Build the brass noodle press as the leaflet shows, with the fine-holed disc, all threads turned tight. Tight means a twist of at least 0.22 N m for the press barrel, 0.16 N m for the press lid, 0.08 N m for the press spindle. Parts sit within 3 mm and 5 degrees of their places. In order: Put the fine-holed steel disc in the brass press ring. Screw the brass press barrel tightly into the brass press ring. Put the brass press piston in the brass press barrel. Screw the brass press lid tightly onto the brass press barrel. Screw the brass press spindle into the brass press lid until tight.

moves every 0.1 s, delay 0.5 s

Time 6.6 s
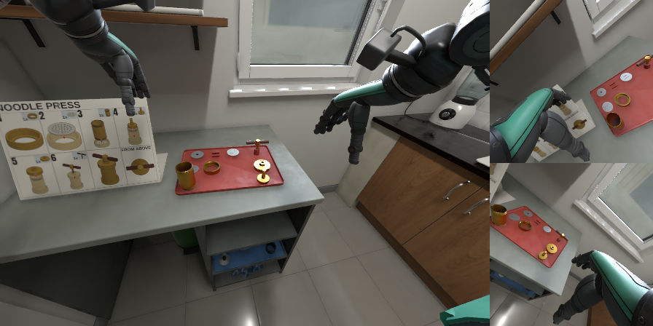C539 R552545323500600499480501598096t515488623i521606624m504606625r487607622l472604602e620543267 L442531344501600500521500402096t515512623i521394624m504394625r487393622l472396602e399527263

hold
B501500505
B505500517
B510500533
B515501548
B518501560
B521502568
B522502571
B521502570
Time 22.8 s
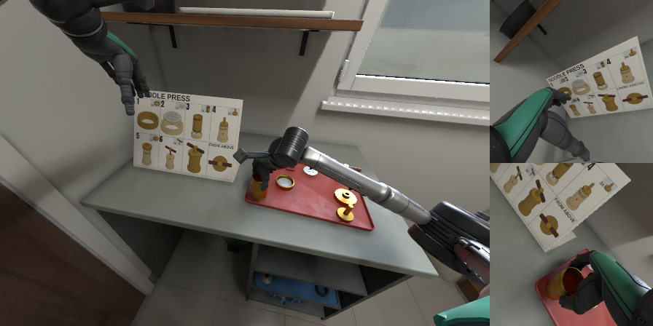C539 R518593341500600499480501598048t515514624i524577625m507577625r490540560l479540554e599567283 L442531344501600500521500402096t515512623i521394624m504394625r487393622l472396602e399527263

R536501518501500500500r499501499l500501499
R523506512
R511507505
R503505501
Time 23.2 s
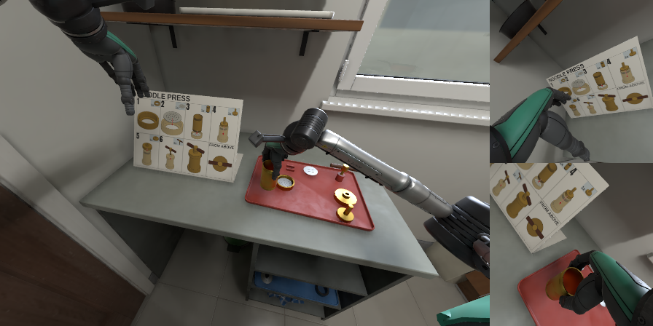C539 R528585346500600500480500598048t515514624i524577625m507577625r490541557l479541552e604562281 L442531344501600500521500402096t515512623i521394624m504394625r487393622l472396602e399527263

R501501500
Rt505540487r500501500
hold
hold
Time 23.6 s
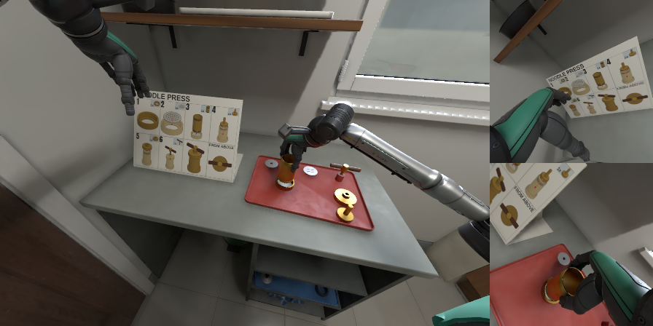C539 R543585354500600500480500598048t515514624i524577625m507577625r490542556l478542551e611558276 L442531344501600500521500402096t515512623i521394624m504394625r487393622l472396602e399527263

hold
hold
R499498499
hold
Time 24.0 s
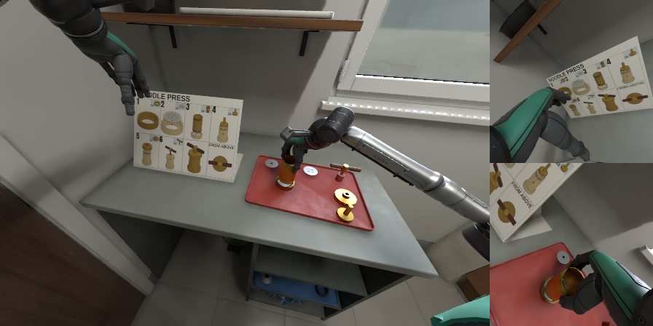C539 R544587354500600501480499598048t515514624i524577625m507577625r490542556l478542551e611558275 L442531344501600500521500402096t515512623i521394624m504394625r487393622l472396602e399527263

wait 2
R500499500
R500501500
R500503500499500500500
R500504500
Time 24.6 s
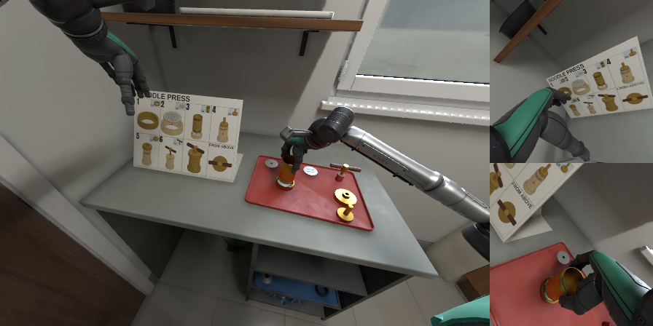C539 R544587354500600501480499598048t516514624i524577625m507577625r490543556l478542551e611558275 L442531344501600500521500402096t515512623i521394624m504394625r487393622l472396602e399527263

R500504500
R500503499
R500503499
R500503499
R500504500
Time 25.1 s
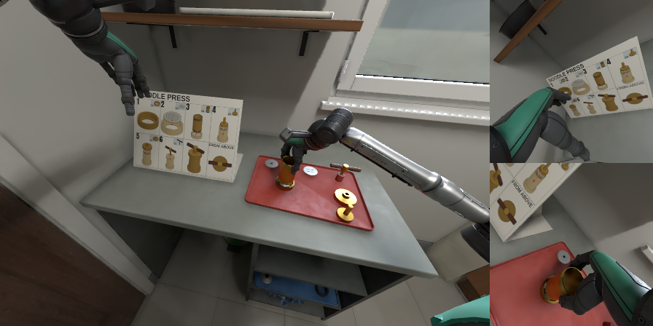C539 R544588354500600500481500598048t516514624i524577625m507577625r490543556l478542551e611559275 L442531344501600500521500402096t515512623i521394624m504394625r487393622l472396602e399527263

R500504500
R500504500
R500503499
R500503499
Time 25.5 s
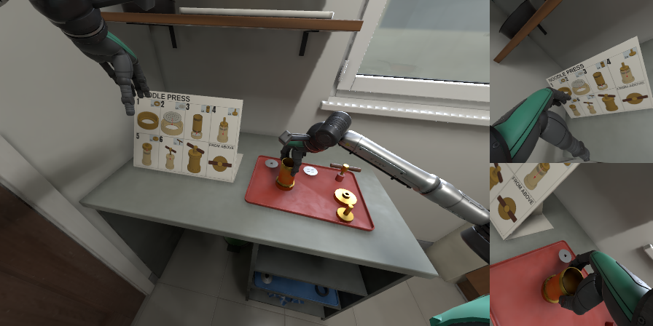C539 R544590354500600500480500598048t516514624i524577625m507577625r490543556l478542551e611559275 L442531344501600500521500402096t515512623i521394624m504394625r487393622l472396602e399527263

R500499500
Rt503540488
hold
R500499499
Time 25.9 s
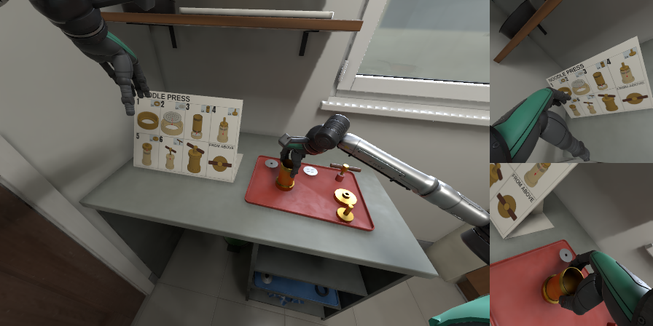C539 R544592355500600500480500598048t516514624i524577625m507576625r490543556l478542551e611560275 L442531344501600500521500402096t515512623i521394624m504394625r487393622l472396602e399527263

hold
hold
R500500499500503500500
R500504499500511500500
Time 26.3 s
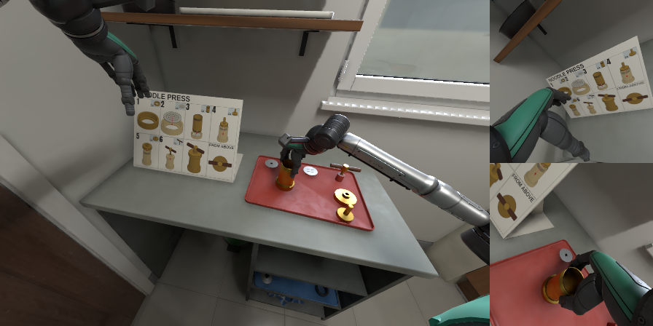C539 R544592355500600500480500598048t516514624i524577625m507577625r490543556l478542551e611560275 L442531344501600500521500402096t515512623i521394624m504394625r487393622l472396602e399527263

R500506499500522500500
R500506499499538500500
R500505500499549500500
R500505500499554499500
R499506500499555499500
R496506499497555502500
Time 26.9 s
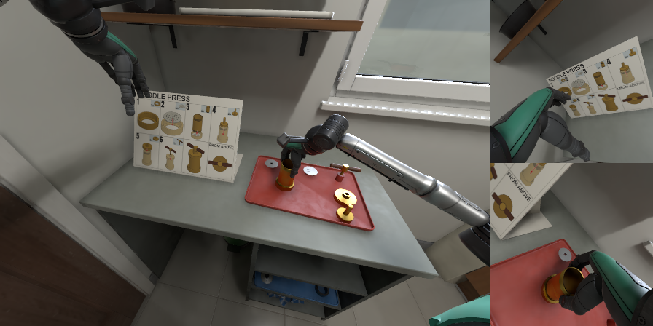C539 R544592355500600500487500599048t515514624i524577625m507576625r490543556l478542551e611560275 L442531344501600500521500402096t515512623i521394624m504394625r487393622l472396602e399527263

R492504500497555503500
R500505500498555498500
R504505500498555497500
R505505500498556499500
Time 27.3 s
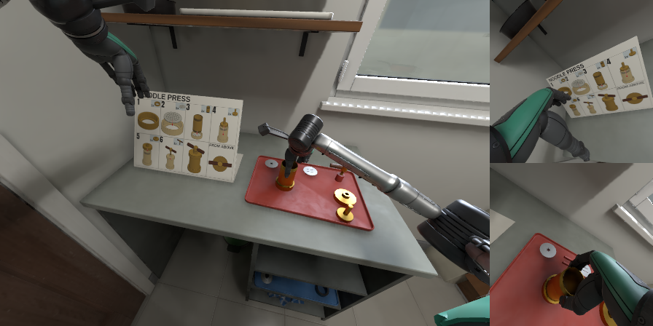C539 R544592355499600500548500587048t515514624i524577625m507576625r490543556l478542551e599566284 L442531344501600500521500402096t515512623i521394624m504394625r487393622l472396602e399528264

R504504500498556500500t506542488i498481496m499481495
R504504500498555500500
R503505500499555500500
R501504500499555500500
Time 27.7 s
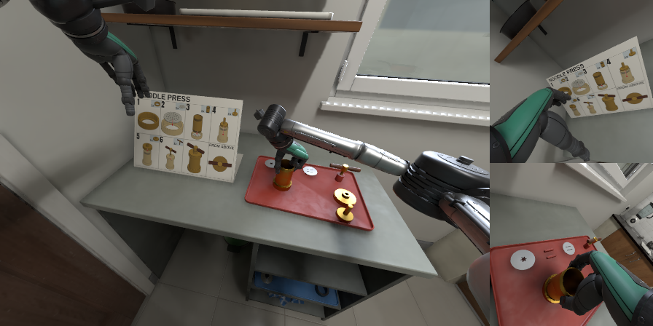C539 R542592355499600500596501528047t514514624i524576625m507576624r490543556l478542551e587544299 L442531344501600500521500402096t515512623i521394624m504394625r487393622l472396602e399527264

R501504501499555500500
R502504501499555500500
R502504501500555500500
R503504501500555500500
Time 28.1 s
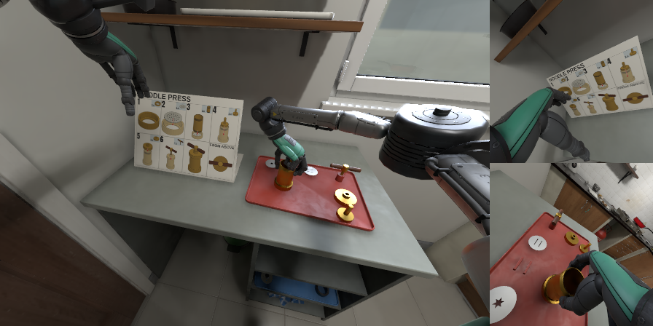C539 R544592355500600500587500450047t515513624i525575625m506575625r490543556l478542551e573530304 L442531344501600500521500402096t515512623i521394624m504394625r487393622l472396602e399527264

R503504501500555501500
R503503501499555501500
R503503501499556501500
R503504500500556500500
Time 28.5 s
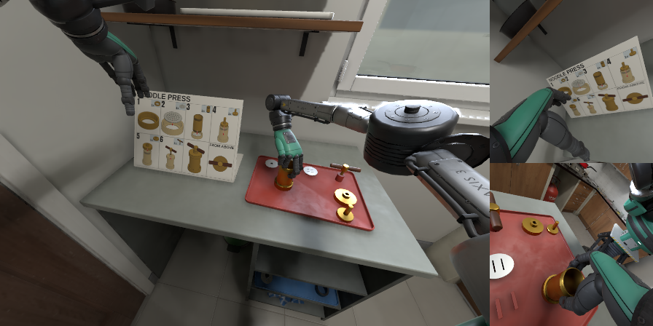C539 R543591355501600500526500403047t514513624i525575625m506576625r490543556l478542551e567531305 L442531344501600500521500402096t515512623i521394624m504394625r487393622l472396602e399527264

R503503500500555500500t508542487i497480495
R503503500500555501500
R502504500500556501500
R502504499500556500500
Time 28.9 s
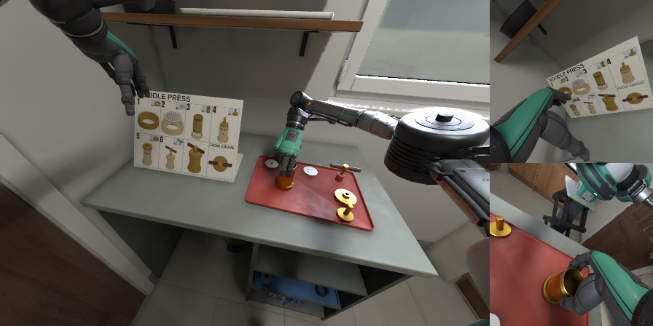C539 R543592355501600500450500414047t514513624i525576625m506576625r490543556l478542551e580533302 L442531344501600500521500402096t515512623i521394624m504394625r487393622l472396602e399527264

R502504498500551501500
R501504498500541501500
R500504499500528501500
R500503499499514501500
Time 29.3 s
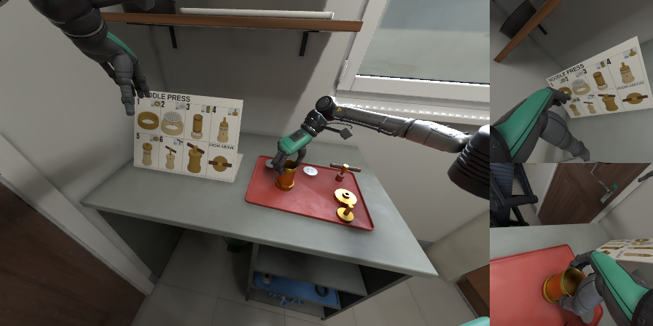C539 R543592355501600500403501476047t516513624i525576625m506576625r490543556l478542551e601532290 L442531344501600500521500402096t515512623i521394624m504394625r487393622l472396602e399527263

Rt505541488
hold
hold
R500501499t502526495i498487498m500488497
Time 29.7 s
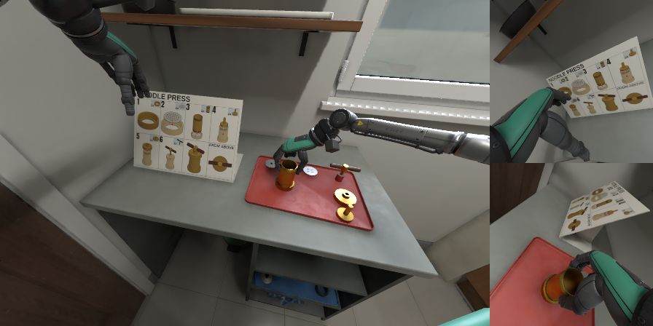C539 R544592355501600500411501545047t516514624i525576625m506576625r490543556l478542551e613531279 L442531344501600500521500402096t515512623i521394624m504394625r487393622l472396602e399527264

Rt500504500i500498500m500498500
R499500499t500499500i500501500m500501500
R500499499500498500500t500499500i500501500m500501500
R500499499501491500500t501499500i500502500m500502500
R500499499501482500500t501498500i500502500m500502500
R500499500500468499500t500494500i500507500m500507500r500499502l500499502
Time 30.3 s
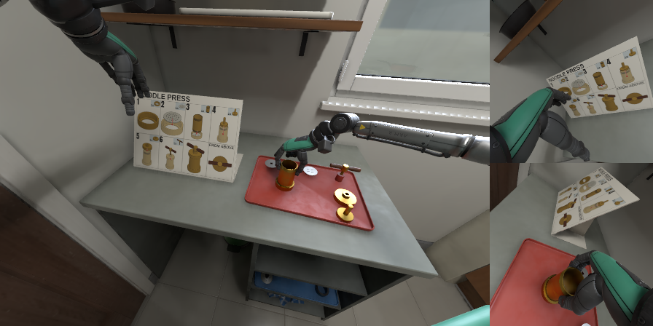C539 R544592355500600499417500556048t516513624i524577625m506576625r490543556l478542551e614530277 L442531344501600500521500402096t515512623i521394624m504394625r487393622l472396602e399527263

R500500500500454499500t499491500i499511500m500513500r500499504
R499500500500446500500t499494500m500510500r500497505l501498506
R499500500500444501500t499498500i499504500m500504500r500499506l501499503
R499500500500444501500t499501500r500500504l501498504
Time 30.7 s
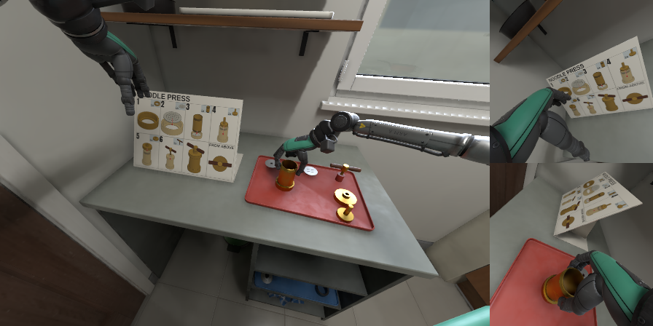C539 R544592354500600500412500548053t517510624i525579626m506579626r490543556l478542551e614530277 L442531344501600500521500402096t515512623i521394624m504394625r487393622l472396602e399527263

R500500500500444500500r500501503l501499503
R500500500500444499500r500500502
R500500500501444499500r500500502l500500502
R500501500501443499500
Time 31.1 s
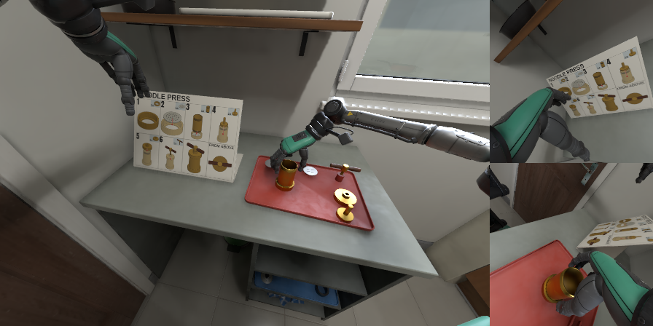C539 R544592354501600500401501484072t516503624i524590626m506590626r490541560l478540555e606533287 L442531344501600500521500402096t515512623i521394624m504394625r488393622l472396602e399527263

R500501499501443498500r500499501e457491512
R500500499501444498500e468482506
R501498500501444498500
R501498500501444499500
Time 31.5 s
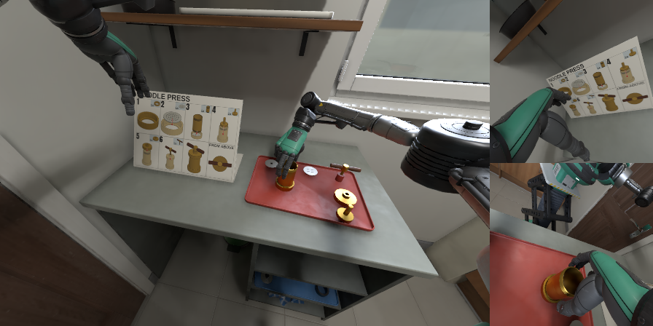C539 R544592354499600500444499417071t515504624i524589626m506589626r490541565l479539558e585535300 L442531344501600500521500402096t515512623i521394624m504394625r487393622l472396602e399527263

R501500501501444499500e505479496
R501500501501444499500
R500499500501444499500
R500498500501444500500
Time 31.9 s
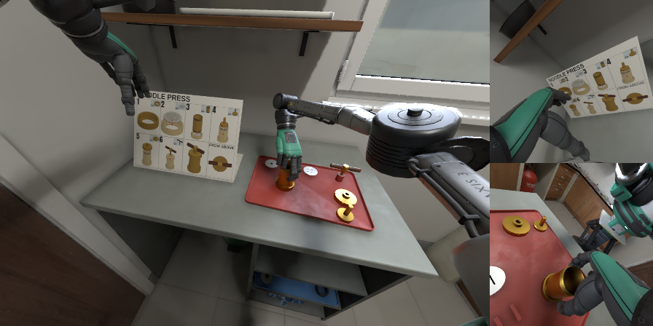C539 R543592354499600500522500403070t515504624i524589626m506589626r490540566l479539559e568532304 L442531344501600500521500402096t515512623i521394624m504394625r487393622l472396602e399528263

R501498500500444500500
R501499499500444500500
R500499499500444500500
R500499499501445500500
